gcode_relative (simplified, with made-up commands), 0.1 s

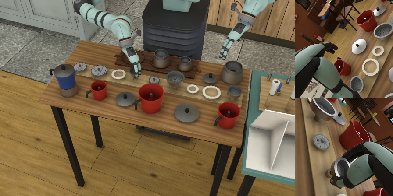R 515 -65 857, 3 3 -100, 77 64 4, 38, tips 13 13 104, 17 63 105, 3 64 105. L 460 315 1011, 0 0 -100, -93 37 0, 81, tips 13 31 89, 18 -110 90, 3 -111 91. Base. Camera 1501 292 1788, -66 -20 -73, -28 96 -1

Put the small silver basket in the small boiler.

T1 G91 G1 X-4.8 Y6.7 Z14.6 A0.5 B0.2 C0.0 S23.1
